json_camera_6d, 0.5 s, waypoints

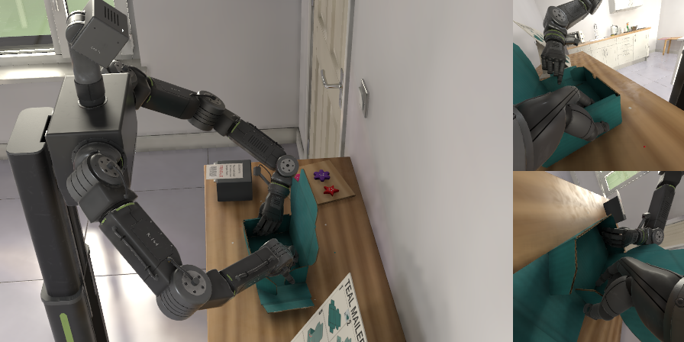R 89 274 1869, 43 67 60, -17 -60 79, 22, tips 13 14 104, 13 61 105, 5 36 62, -9 33 55, -18 33 50. L 0 170 2043, -47 77 43, -5 -52 85, 3, tips 14 -31 104, 17 -47 106, 3 -45 105, -10 -44 102, -23 -43 92. Base. Camera 1397, -2 -80 -60
{"right": {"position": [0.089, 0.274, 1.869], "rotation": [-0.888, 0.437, 0.139, -0.170, -0.595, 0.785], "gripper": 0.022, "thumb": [0.013, 0.014, 0.104], "index": [0.013, 0.061, 0.105], "middle": [0.005, 0.036, 0.062], "ring": [-0.009, 0.033, 0.055], "little": [-0.018, 0.033, 0.050]}, "left": {"position": [0.000, 0.170, 2.043], "rotation": [-0.879, -0.381, -0.287, -0.054, -0.517, 0.854], "gripper": 0.003, "thumb": [0.014, -0.031, 0.104], "index": [0.017, -0.047, 0.106], "middle": [0.003, -0.045, 0.105], "ring": [-0.010, -0.044, 0.102], "little": [-0.023, -0.043, 0.092]}, "base": [0.000, 0.000, 0.000]}

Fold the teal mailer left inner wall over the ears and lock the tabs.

{"right": {"position": [0.090, 0.276, 1.869], "rotation": [-0.889, 0.437, 0.140, -0.169, -0.595, 0.786], "gripper": 0.012, "thumb": [0.013, 0.022, 0.104], "index": [0.013, 0.054, 0.105], "middle": [0.005, 0.036, 0.062], "ring": [-0.009, 0.034, 0.055], "little": [-0.018, 0.033, 0.050]}, "left": {"position": [-0.002, 0.174, 2.046], "rotation": [-0.864, -0.401, -0.303, -0.059, -0.518, 0.853], "gripper": 0.000, "thumb": [0.018, -0.066, 0.084], "index": [0.016, -0.026, 0.095], "middle": [0.004, -0.036, 0.100], "ring": [-0.010, -0.039, 0.100], "little": [-0.023, -0.042, 0.091]}, "base": [0.000, 0.000, 0.000]}
